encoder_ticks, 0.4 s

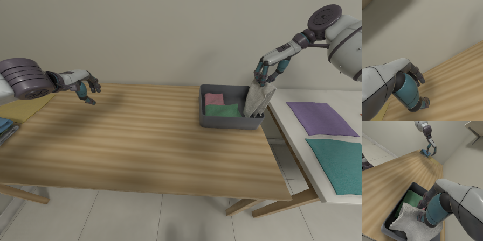R joints 103 57 -66 77 115 -86 -68, 766 -384 1040, 1 0 -100, 5 100 0, 4, tips 21 39 154, 34 63 155, 5 64 156. L joints 119 81 -99 124 42 -52 64, 698 388 1014, 26 0 -97, -97 -4 -26, 44, tips 21 -26 153, 30 -90 154, 6 -91 154. Torso joints 444. Base. Head 0 49. Camera 212 0 1396, 66 0 -75, 0 -100 0
3221,2699,1292,2922,3352,1071,1273,4,21,39,154,34,63,155,5,64,156,3400,2966,926,3455,2523,1455,2771,44,21,-26,153,30,-90,154,6,-91,154,444,0,0,2048,2047,2603

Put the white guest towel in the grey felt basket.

3207,2689,1296,2940,3346,1094,1291,0,25,70,142,28,43,146,7,51,149,3400,2966,926,3455,2523,1456,2771,45,21,-25,153,30,-90,154,6,-91,154,444,0,0,2048,2047,2603
